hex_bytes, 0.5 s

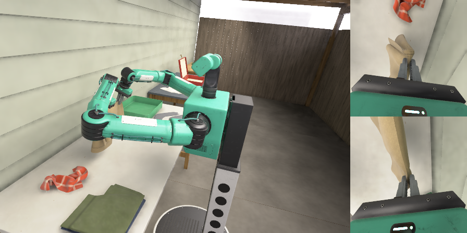R -327 494 1282, -33 94 9, -91 -34 25, 7. L -382 495 1080, -33 94 9, -91 -34 25, 8. Base. Camera 845, 4 40 92, 100 -10 0

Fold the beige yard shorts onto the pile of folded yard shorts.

80D7FD7FB800800800F3680D7FC7FE800800800ED0400E03812
